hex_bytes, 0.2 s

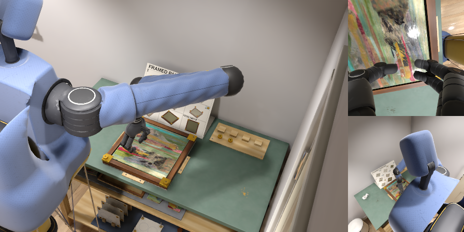R -118 1471 1294, 0 100 0, -67 0 -74, 36, tips 0 -30 158, 15 28 160, -15 29 160. Base. Camera 1571, 3 70 72, 100 -5 0

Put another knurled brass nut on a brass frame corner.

87A733801805803752C3D800800800800800800800800800800800800
